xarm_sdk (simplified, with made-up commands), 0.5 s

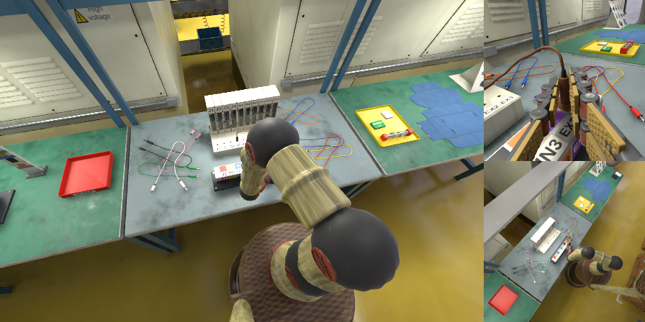R 491 -157 146, 55 -83 -12, -83 -55 0, 12. Base. Camera 43 176 927, 50 -12 -86, -23 -97 0
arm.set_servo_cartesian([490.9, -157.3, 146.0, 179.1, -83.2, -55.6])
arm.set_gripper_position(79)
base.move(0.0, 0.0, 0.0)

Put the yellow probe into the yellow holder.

arm.set_servo_cartesian([490.8, -157.1, 146.5, 180.6, -82.9, -57.0])
arm.set_gripper_position(151)
